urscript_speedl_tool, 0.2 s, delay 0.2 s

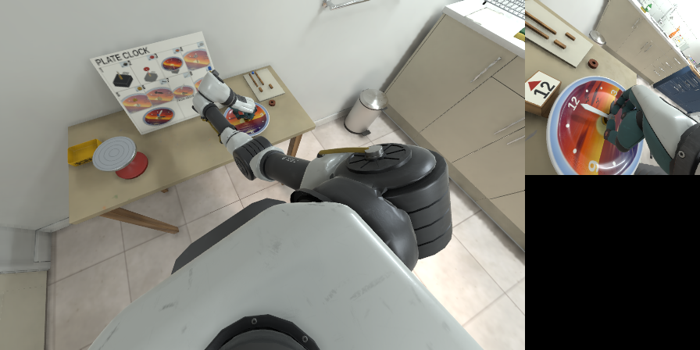R -70 604 559, 0 100 0, 95 0 31, 4, tips 18 33 107, 18 58 108, 7 45 63, -10 43 56, -22 42 51. Base. Head -35 65. Camera 1505, 0 91 42, 100 0 0

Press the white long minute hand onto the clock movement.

speedl(in_tool([0.000, 0.000, 0.000, 0.00, 0.00, 0.00]), a=5)
rq_move(249)
set_thumb([0.000, -0.008, 0.010])
set_index([0.000, 0.009, 0.004])
set_middle([0.000, 0.003, -0.008])
set_ring([0.001, -0.003, -0.006])
set_little([-0.002, 0.005, -0.004])
set_base([0.000, 0.000, 0.00])
set_head([0.00, 0.00])
